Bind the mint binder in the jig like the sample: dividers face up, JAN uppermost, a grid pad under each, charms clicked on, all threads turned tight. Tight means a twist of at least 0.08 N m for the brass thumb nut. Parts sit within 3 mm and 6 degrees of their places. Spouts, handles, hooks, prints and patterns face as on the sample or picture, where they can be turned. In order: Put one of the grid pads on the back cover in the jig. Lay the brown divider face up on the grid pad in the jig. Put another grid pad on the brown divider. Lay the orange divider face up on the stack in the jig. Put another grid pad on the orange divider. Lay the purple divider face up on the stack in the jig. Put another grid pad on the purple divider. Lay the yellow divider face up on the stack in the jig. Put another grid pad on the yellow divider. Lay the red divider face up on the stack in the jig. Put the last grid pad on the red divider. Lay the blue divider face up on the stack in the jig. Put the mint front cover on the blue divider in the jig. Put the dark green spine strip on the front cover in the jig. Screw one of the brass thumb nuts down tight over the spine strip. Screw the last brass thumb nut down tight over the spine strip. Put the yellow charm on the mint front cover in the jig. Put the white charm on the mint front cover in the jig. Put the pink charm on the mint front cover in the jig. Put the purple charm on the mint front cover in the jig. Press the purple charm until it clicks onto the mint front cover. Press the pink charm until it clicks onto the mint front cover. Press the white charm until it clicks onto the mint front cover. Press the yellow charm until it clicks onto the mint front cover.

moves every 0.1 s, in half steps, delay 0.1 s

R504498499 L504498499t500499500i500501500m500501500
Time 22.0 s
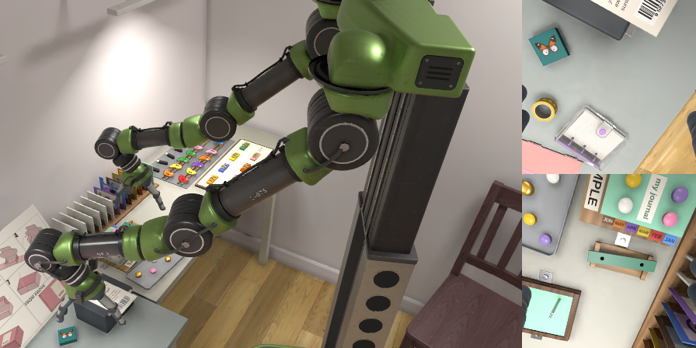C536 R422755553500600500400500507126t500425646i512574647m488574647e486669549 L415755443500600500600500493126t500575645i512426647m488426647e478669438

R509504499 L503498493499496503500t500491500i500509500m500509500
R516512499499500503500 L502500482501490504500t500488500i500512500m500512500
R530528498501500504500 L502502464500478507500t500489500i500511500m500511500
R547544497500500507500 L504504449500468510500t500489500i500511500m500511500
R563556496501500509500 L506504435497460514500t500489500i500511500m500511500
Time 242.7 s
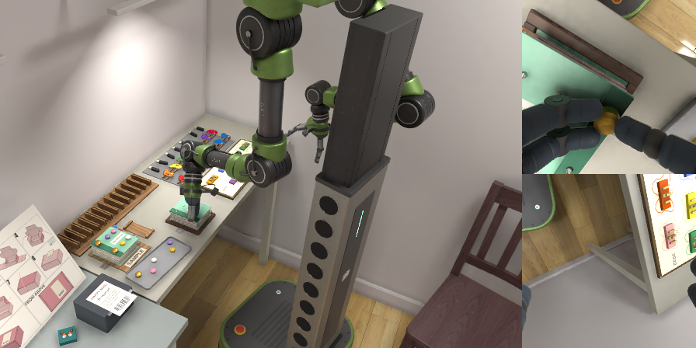C536 R560744638468591526429459557126t500425646i512574647m488574647e631667582 L464778566500600500499500400008t500512627i512487630m488487630e520691527

L498500501500606500500
L498500501500622500500
L498502501500630500500
L498502501500632500500
L498502501501634502500
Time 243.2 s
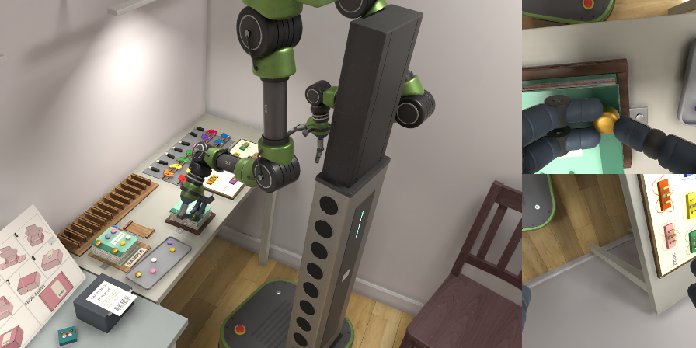C536 R560744638468591526429459557126t500425646i512574647m488574647e631667582 L463778566501600500434500425008t500512627i512487630m488487630e526689519

L498502501501632502500
L500502500501628502500
L500502500501612502500
L500502500501592502500
L498502501501560504500
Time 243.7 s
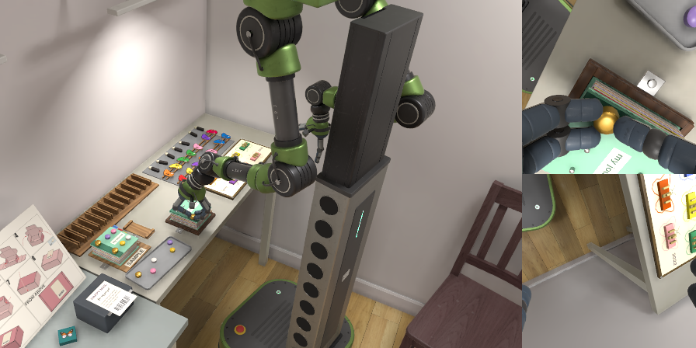C536 R560744638468591526429459557126t500425646i512574647m488574647e631667582 L463778567501600500401501513008t500512627i512487630m488487630e538685512

L498502501502532503500
Lt500496499m500507496
Lt500499501i500507496m500505497
Lt500497499i500505497m500504498
L498502501499500498500
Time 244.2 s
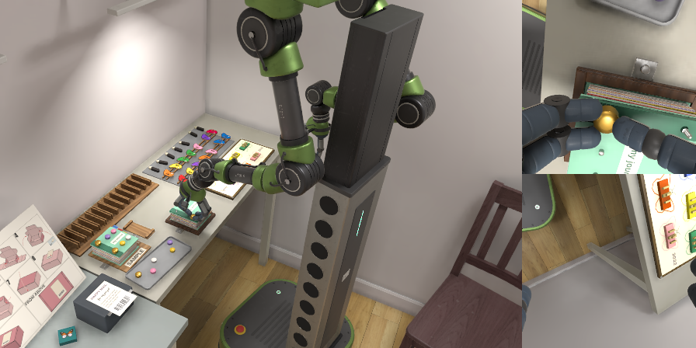C536 R561744638468591526429459557126t500425646i512574647m488574647e631667582 L463778567499600500405499532007t500511626i512486631m488487630e540684513

Lt500496499i500506497m500505498
hold
Lt500495498i500507496m500506497
Lt500496498m500505497
L500504500t500501500i500503497m500501498
Lt500507503i500497499m500496500
Lt500509504i500495500m500494501
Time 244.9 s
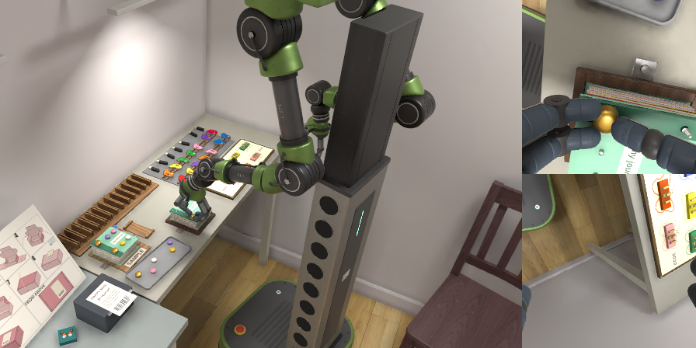C536 R560744638468591526429459557126t500425646i512574647m488574647e631667582 L463778567499600500405500533007t500511626i512486631m488487630e540685513

Lt500510504m500494501
Lt500508503
Lt500503501m500499500
Lt500501500
L500500500500490500500t500499500
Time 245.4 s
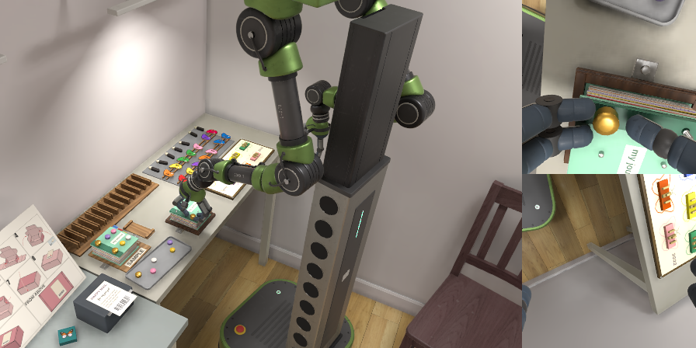C536 R560744638468591526429459557126t500425646i512574647m488574647e631667582 L463778567500600500405500532023t500521630i512482631m488481631e540685513

L500498500500468500500
L499498498500438500500t500499500
L499498498500408500500
L497498499501386502500
L497498499499372503500
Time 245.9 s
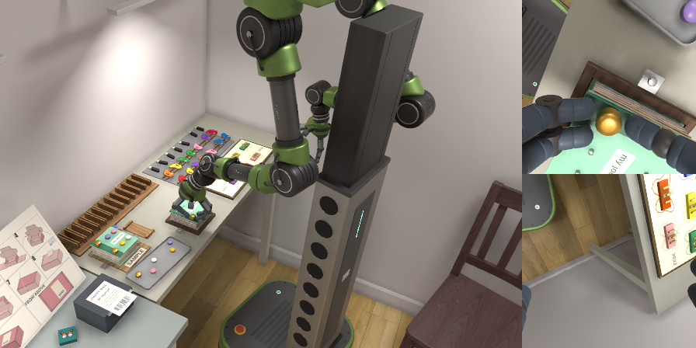C536 R560744638468591526429459557126t500425646i512574647m488574647e631667582 L464778566501600500400501497022t500520630i512482631m488482631e537685512

L497498499499368503500
L499498498498366501500
L500500500500366500500
L502500499499366498500
L502500499499376498500
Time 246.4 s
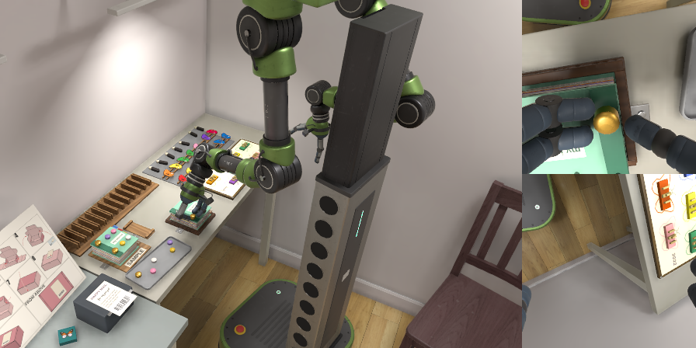C536 R560744638468591526429459557126t500425646i512574647m488574647e631667582 L463778566499600501451501413022t500520630i512482631m488482631e525690521

L502498499499394498500
L502498499499422498500
L502498499499454498500
hold
hold
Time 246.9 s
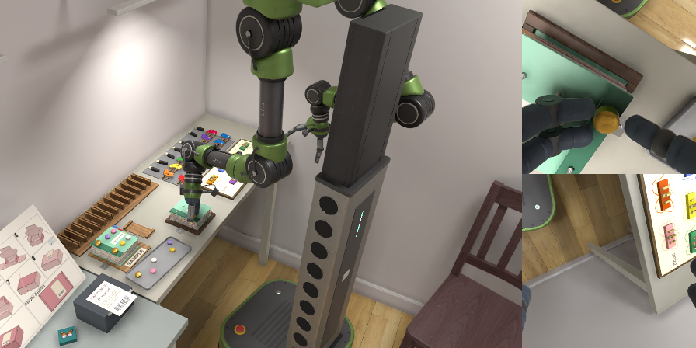C536 R560744638468591526429459557126t500425646i512574647m488574647e631667582 L464778566499600500501500400022t500520630i512481631m488482631e521691527

hold
hold
Lt500496500i500503500m500503500
Lt500494500i500505500m500505500
Li500505500m500505500
Lt500499499i500501500m500501500
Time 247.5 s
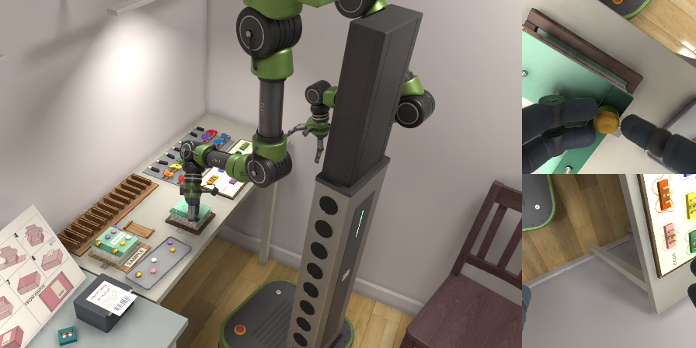C536 R560744638468591526429459557126t500425646i512574647m488574647e631667582 L464778566500600500502500400015t500516630i512484631m488484631e520691527

L500500500t500496497i500503498m500503498
Lt500492495i500505497m500505497
L500500500500502500500t500490494i500508496m500507496
L500500500500520500500
L500500500500544500500t500493497m500507497
L498502501500578500500t500497500i500506498m500505498
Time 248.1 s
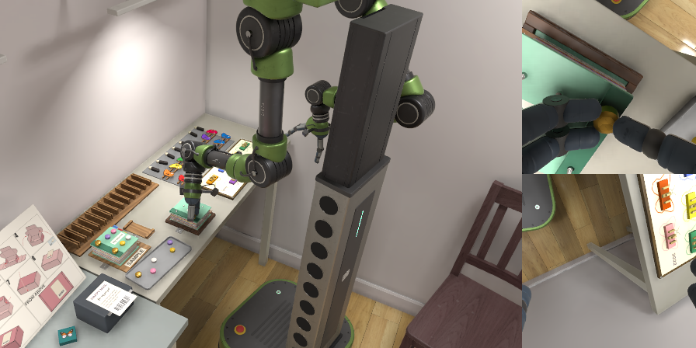C536 R560744638468591526429459557126t500425646i512574647m488574647e631667582 L464778566500600500492500400007t500511626i512486630m488487630e521691526

L498502501500604500500t500497500i500505498
L498504501500622500500t500497499
L498504501500630500500
L498506501500634500500t500496498i500506496m500504497
L501506502498636501500
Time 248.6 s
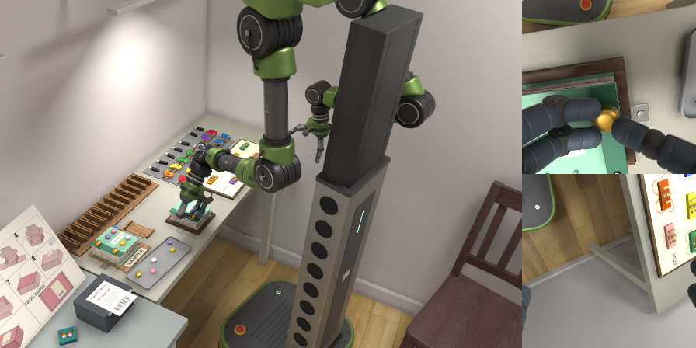C536 R560744638468591526429459557126t500425646i512574647m488574647e631667582 L463778566500600501429501429007t500510626i512485631m488489630e526689519

L503504501499634503500t500495498i500509495m500503498
L503504501501630502500t500495499i500511495
L502504499501616502500
L502504499501598502500m500499502
L501504497501566504500
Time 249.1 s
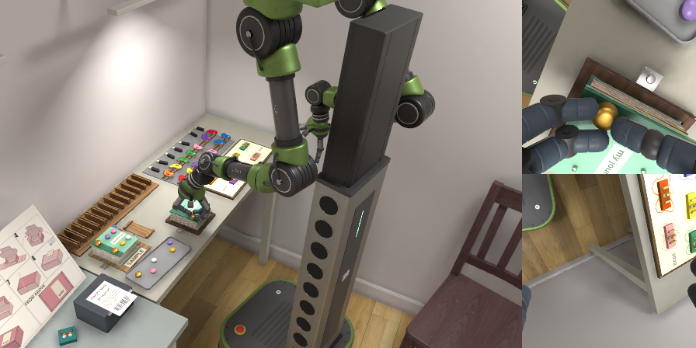C536 R560744638468591526429459557126t500425646i512574647m488574647e631667582 L463778567501600500401501510004t500510625i512484631m488494627e536686512

Lt500496499i500510495m500496503
L499504496501516502500t500497500m500494503
Lt500499501i500509496m500493504
Lt500500501i500508496m500492504
L501506497t500501501
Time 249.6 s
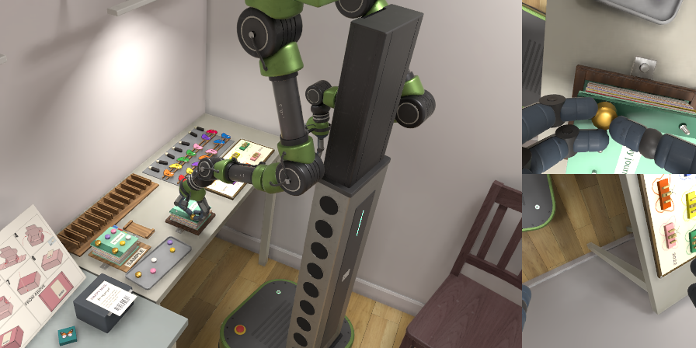C536 R561744638468591526429459557126t500425646i512574647m488574647e631667582 L463777567500600500405500532004t500509626i512483632m488492628e540684513

Li500505497m500496502
Lt500499500i500501500m500502500
Lt500501500i500498500m500502499
Lt500503500i500497500m500500499
Lt500504500i500495500m500498499
Lt500508501i500493500m500492500
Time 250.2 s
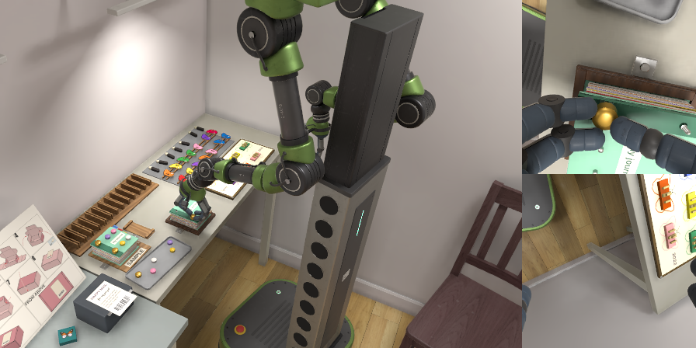C536 R561744638468591526429459557126t500425646i512574647m488574647e631667582 L463778567500600500405500532006t500510626i512482632m488490628e540684513

Lt500510503i500498499m500489502
Lt500509503m500487503
Lt500505503i500502499m500489504
Lm500497502
L500494500m500501501
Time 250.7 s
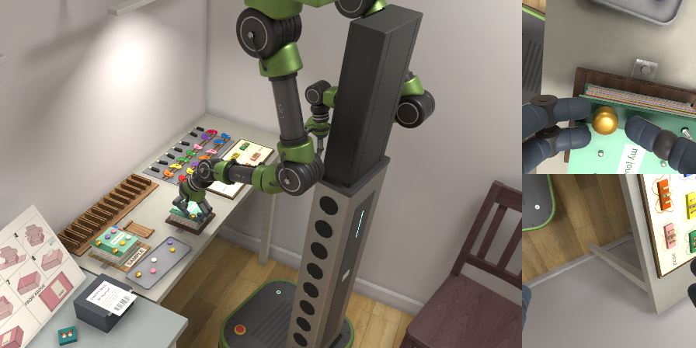C536 R560744638468591526429459557126t500425646i512574647m488574647e631667582 L463778567500600500405500532026t500521629i512479631m488478630e540685513

L500480500
L495468496500496500500
L483464490500488500500i500501500
L470472477499478498500
L453488464499466498500
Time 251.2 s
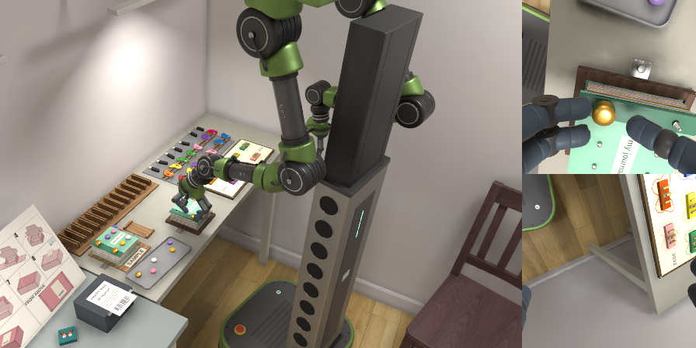C536 R560744638468591526429459557126t500425646i512574647m488574647e631667582 L462774566500600500405500530025t500521630i512479631m488479631e542684512

L441504453499456498500
L435514445499450498500
L434518439499450498500
L436516432499450498500
L440516427499450498500
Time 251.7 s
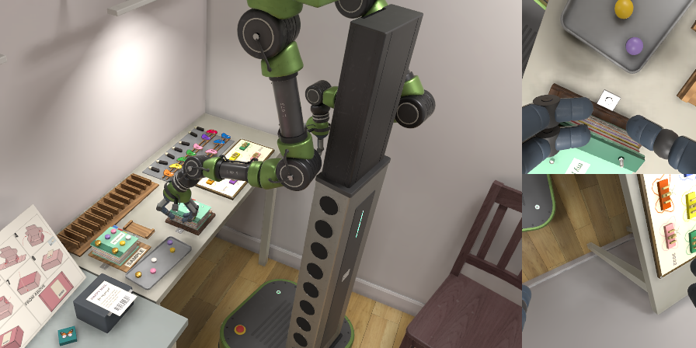C536 R560744638468591526429459557126t500425646i512574647m488574647e631667582 L451774557501600501400501501025t500521630i512480631m488480631e540686522

L444514422498450501500
L446512418498448501500
L450512413498448501500
L452510409498448501500
L456508404498450501500
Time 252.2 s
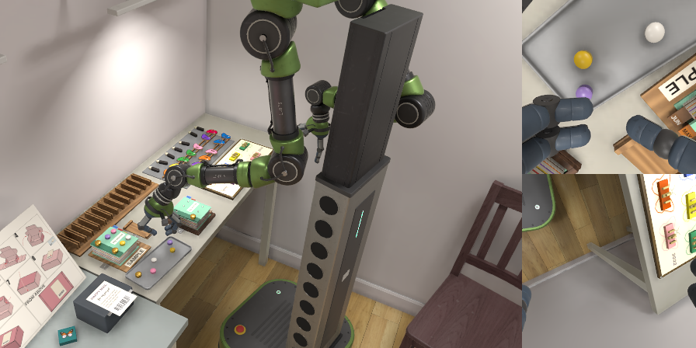C536 R560744638468591526429459557126t500425646i512574647m488574647e631667582 L438778539502600501407502462025t500521630i512480631m488480631e531690532

L461508401498450501500
L466506397498450501500
L471506398497452502500
L478504405496456501500
L486508420496464501500
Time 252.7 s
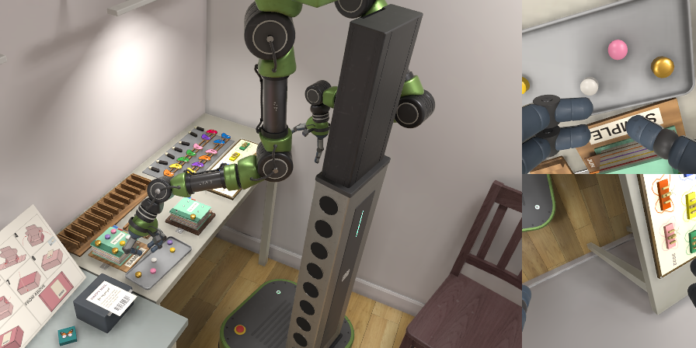C536 R560744638468591526429459557126t500425646i512574647m488574647e631667582 L430779519500600501426501433025t500521630i512480631m488480631e522691536

L491516441497474499500
L495520465498474501500
L497516482498460501500
L498508494500438500500
L499502498500408500500
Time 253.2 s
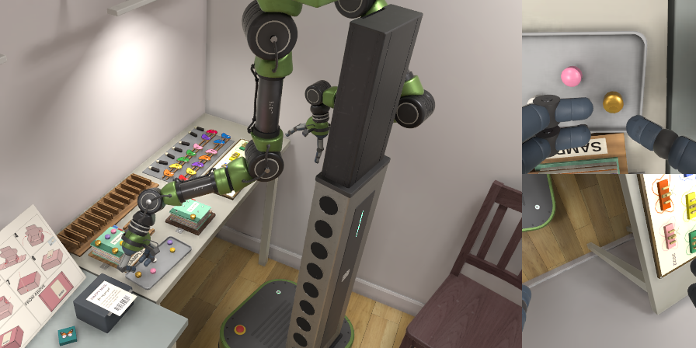C536 R560744638468591526429459557126t500425646i512574647m488574647e631667582 L429782510500600501442500419025t500521630i512480631m488480631e517691536

L500500500500384500500
L500500500499370498500
L500498500499366498500
L499498498499364498500
L500498500499364498500
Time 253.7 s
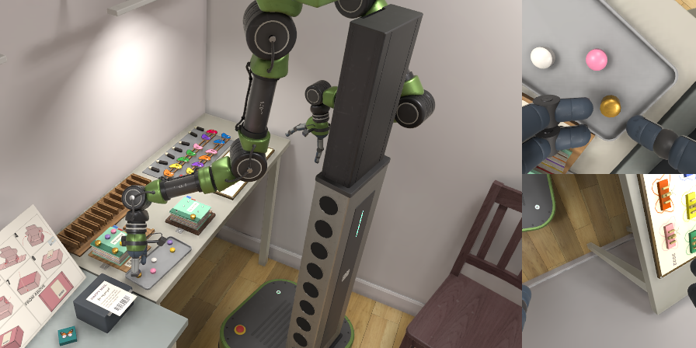C536 R560744638468591526429459557126t500425646i512574647m488574647e631667582 L429783510499600501515501401025t500521630i512480631m488480631e504691534

L500498500499364498500
L500498500501364497500
L502498499501364497500
L502496499501364497500
L502496499502364499500
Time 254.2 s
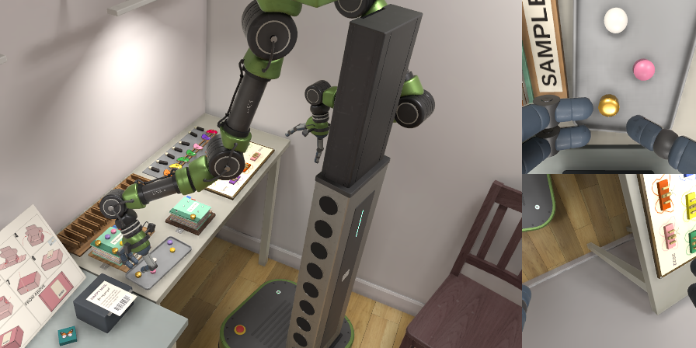C536 R560744638468591526429459557126t500425646i512574647m488574647e631667582 L428783509499600500594501465025t500521630i512480631m488480631e487688530

L502498499502364499500
L503498498502364499500
L502498499502364499500
L503498501502364499500
L503498501502364499500
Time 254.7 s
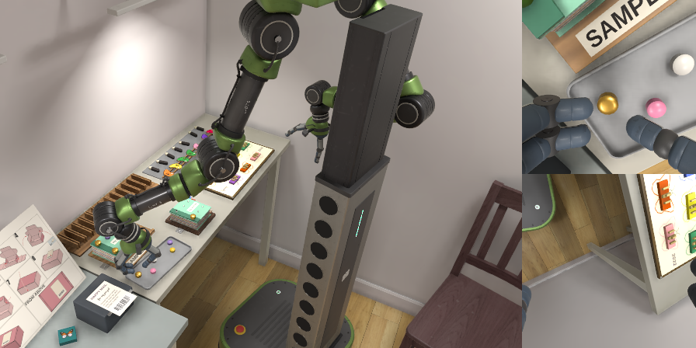C536 R560744638468591526429459557126t500425646i512574647m488574647e631667582 L428783509499600499582501557025t500521630i512480631m488480631e487687525

L503498501502364499500
L504498502502364499500
L504498502501364502500
L504498502501364502500
L503498501501364502500
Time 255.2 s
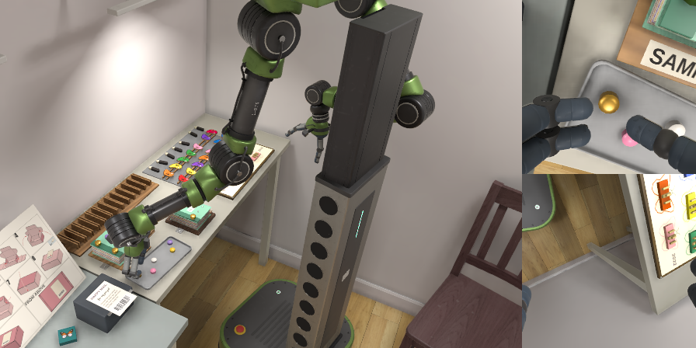C536 R560744638468591526429459557126t500425646i512574647m488574647e631667582 L428783509500600499510501600025t500521630i512480631m488480631e496690527

L501498502501372502500
L502498503501388502500
L502500503501416502500
L501506502501448502500
L501514502
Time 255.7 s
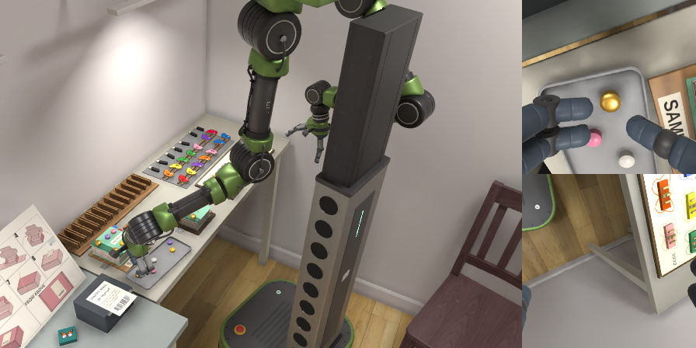C536 R560744638468591526429459557126t500425646i512574647m488574647e631667582 L429783509500600500429500570025t500521630i512480631m488480631e511691534

L500516500
L500516500
hold
hold
hold
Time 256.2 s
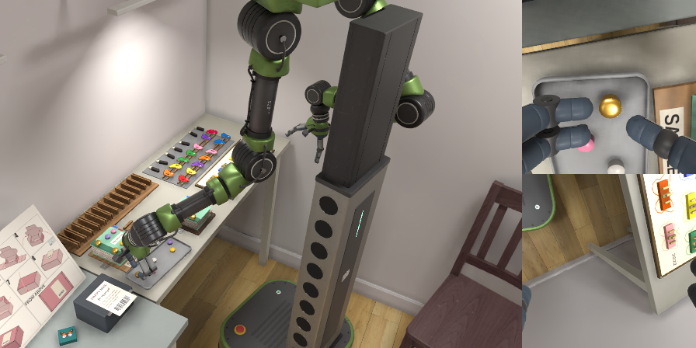C536 R560744638468591526429459557126t500425646i512574647m488574647e631667582 L429786509500600500424500565025t500521630i512480631m488480631e510691534

hold
L500510500
L500520500
L500526500
L500526500
L502518499
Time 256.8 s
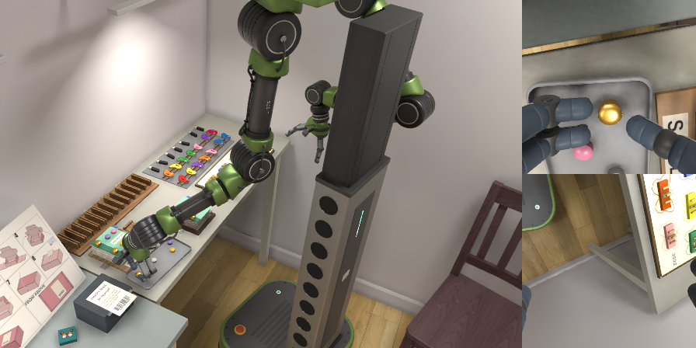C536 R560744638468591526429459557126t500425646i512574647m488574647e631667582 L428789509500600500424500565025t500521630i512480631m488480631e508691533

L500510500
hold
hold
hold
Lt500496500i500505500m500504500
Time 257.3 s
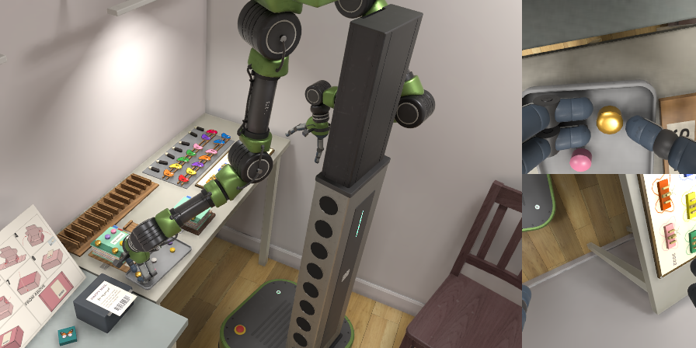C536 R560744638468591526429459557126t500425646i512574647m488574647e631667582 L428790509499600500424499565024t500521629i512480631m488480631e508691532

Lt500495500m500505500
Li500505500m500505500
Lt500495501i500505500m500505500
Lt500495501i500505500m500505500
Li500505500m500505500
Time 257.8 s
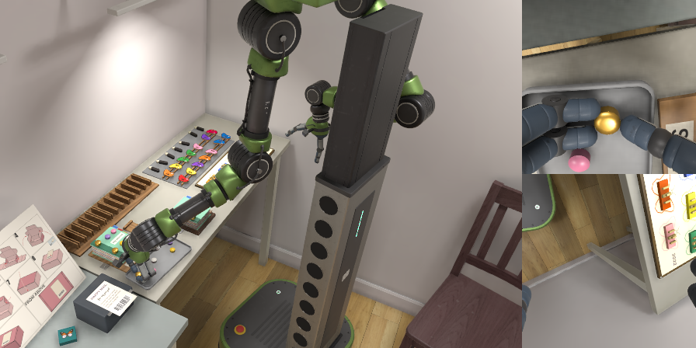C536 R560744638468591526429459557126t500425646i512574647m488574647e631667582 L428790509499600500424499565013t500516630i512486631m488486631e508691532

Lt500500499i500500499m500505500
Lt500498498i500502498m500501499
Lt500496497i500503498m500502498
Lm500501498
hold
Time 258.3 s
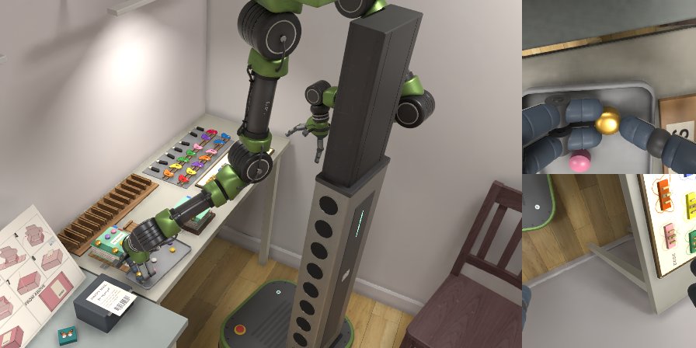C536 R560744638468591526429459557126t500425646i512574647m488574647e631667582 L428790509499600500424499565011t500516629i512487631m488488631e508691532

Lt500496499
L503500501
L503492501
L503484501
L503464505500502500500
L506448515500504500500
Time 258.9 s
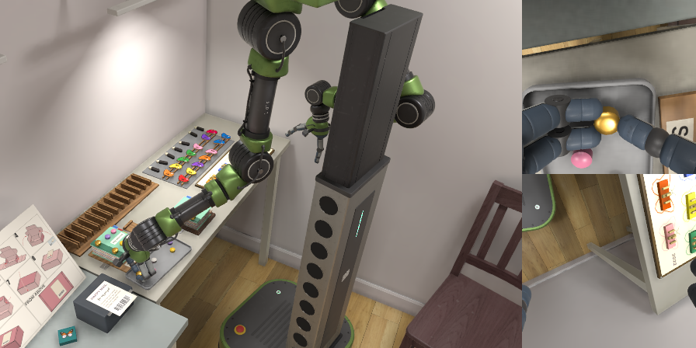C536 R560744638468591526429459557126t500425646i512574647m488574647e631667582 L428789509500600500424500565011t500515629i512487631m488488630e508691533

L517446549500510500500
L529454584500516500500
L540466614500522500500
L544472627500526500500
L545478632500526500500
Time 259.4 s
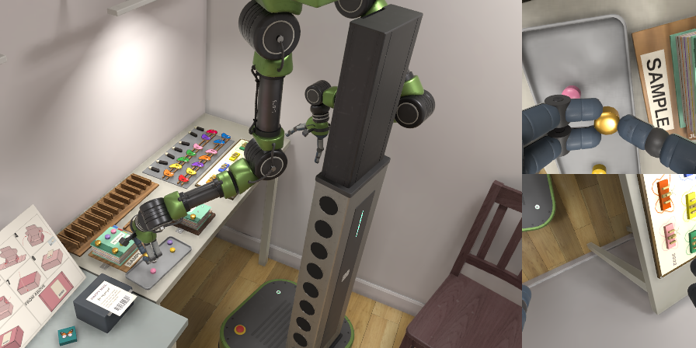C536 R560744638468591526429459557126t500425646i512574647m488574647e631667582 L433780523500600500431500572011t500515629i512487631m488487630e519691537

L545480632500528500500
L545480632502526499500
L545480632502526499500
L545480632503526501500
L544480630503526501500
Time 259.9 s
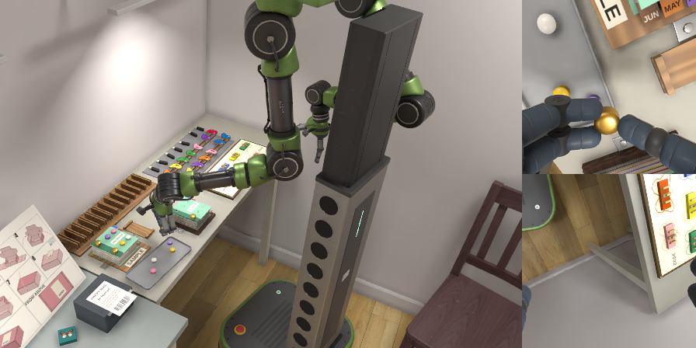C536 R560744638468591526429459557126t500425646i512574647m488574647e631667582 L442775550500600499445501584011t500515629i512487631m488487630e532689535

L540482618503524501500
L534486603503522501500
L526494577502516499500
L518504554502510499500
L510506529
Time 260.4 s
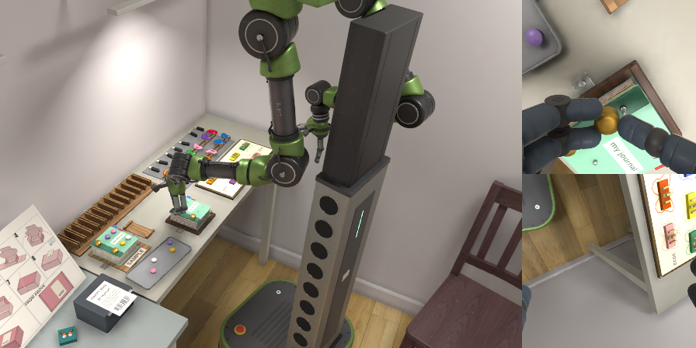C536 R560744638468591526429459557126t500425646i512574647m488574647e631667582 L450773572500600499459501591011t500515629i512487631m488487630e533689527

L505504514
Lt500497499i500504497
hold
hold
hold
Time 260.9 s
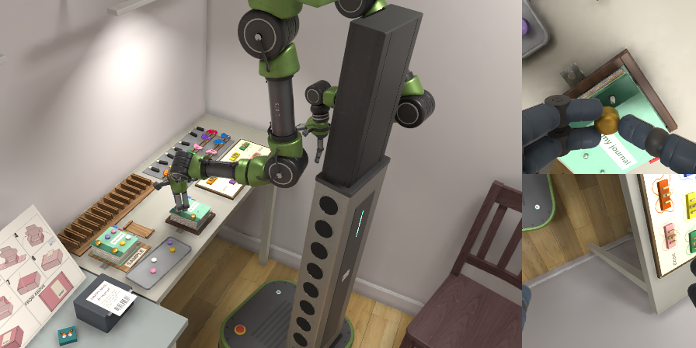C536 R560744638468591526429459557126t500425646i512574647m488574647e631667582 L451773574500600500460500592011t500515630i512487631m488488630e533689527

L498500501500496500500
L497502502500488500500
L494504502500476500500
L493506500501466502500
L493506500501462502500
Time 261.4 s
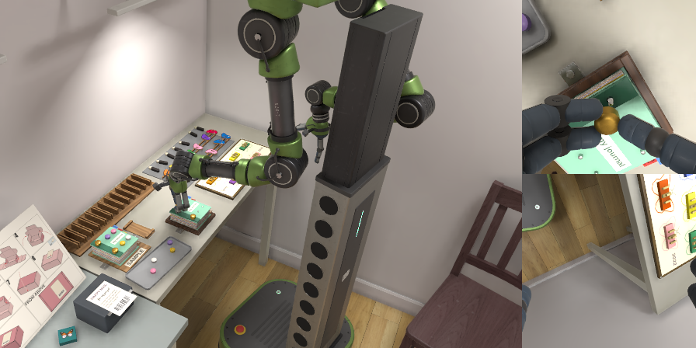C536 R560744638468591526429459557126t500425646i512574647m488574647e631667582 L450774574500600500453500588011t500515630i512487631m488488630e533689526

L493506500500464500500
L494504502500468500500
L494504502500474500500
L496506501
L500508500500490500500
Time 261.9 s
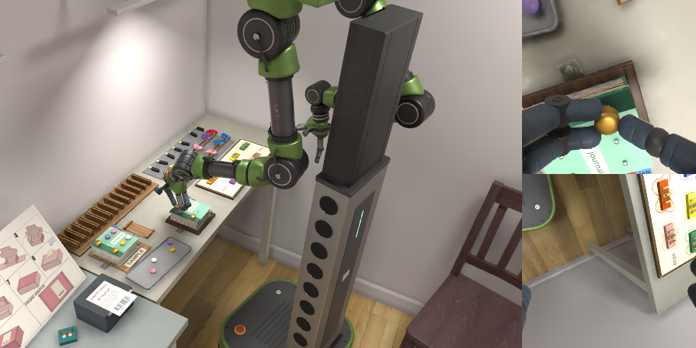C536 R560744638468591526429459557126t500425646i512574647m488574647e631667582 L449775574500600500433500574011t500515630i512487631m488488630e532689525

L500512500
L500512500
hold
L500506500
L500504500
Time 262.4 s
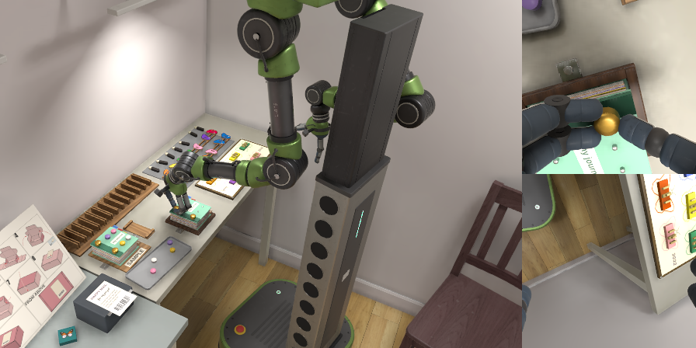C536 R560744638468591526429459557126t500425646i512574647m488574647e631667582 L449777574500600500431500573011t500515630i512487630m488488630e532689525

hold
hold
hold
L500500500500524500500t500495497i500505498m500503499
L500500500498552501500
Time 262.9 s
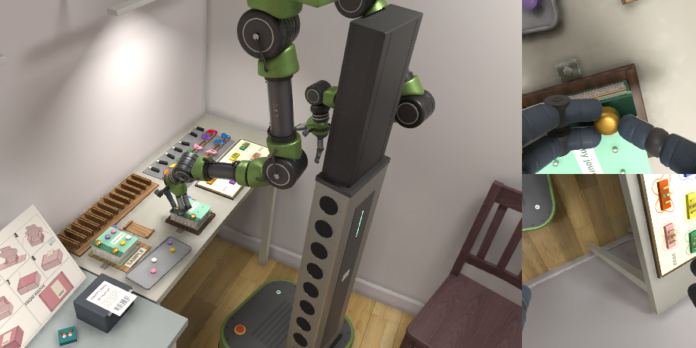C536 R560744638468591526429459557126t500425646i512574647m488574647e631667582 L449777574500600500432500573011t500515630i512487630m488488630e532689525

L500500500500590500500
L501500502500616500500i500506498
L501500502503634501500
L501500502503642501500i500505498
L500500500503644501500
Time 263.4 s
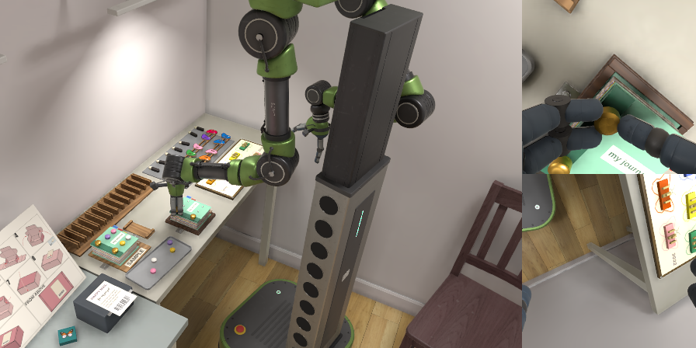C536 R560744638468591526429459557126t500425646i512574647m488574647e631667582 L449777574500600499505501600010t500515629i512487630m488488630e525691531

L500500500502644499500
L500500500502644499500
L500500500499644498500
L499500498499644498500
L499500498499644498500
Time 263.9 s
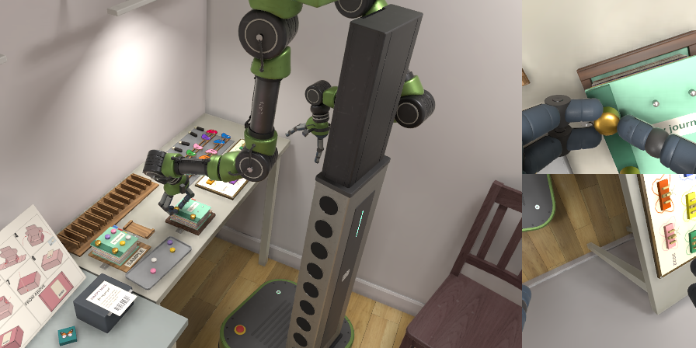C536 R560744638468591526429459557126t500425646i512574647m488574647e631667582 L449777574499600500582501557010t500515629i512487631m488488630e512691535

L499500498499644498500
L499500498497644499500
L499500498497644499500
L499500498497644499500
L499500498497644499500
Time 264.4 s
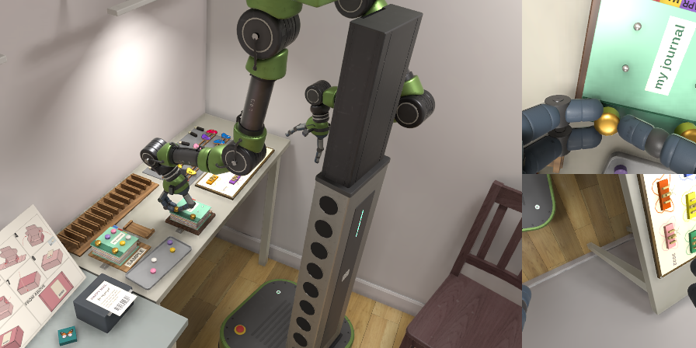C536 R560744638468591526429459557126t500425646i512574647m488574647e631667582 L449777573500600501587501452010t500515629i512487631m488488630e503691541

L499500498498644501500
L499500498498644501500
L499500498498644501500
L499500498498644501500
L497500499498644501500
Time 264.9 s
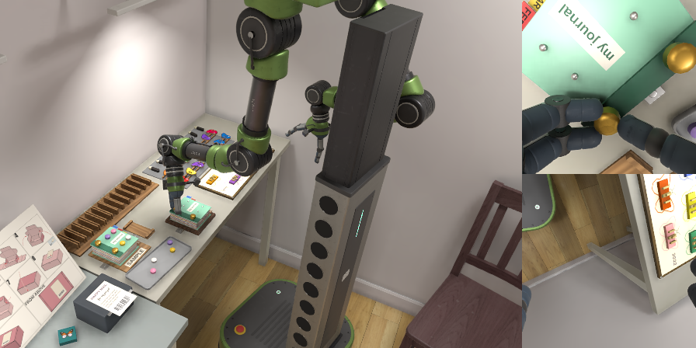C536 R560744638468591526429459557126t500425646i512574647m488574647e631667582 L449778573500600501515501401010t500515629i512487631m488488630e507691539

L497500499498644501500
L498500501498644501500
L498500501498644501500
L498500501499642503500
L500500500499642503500t500495498m500504498
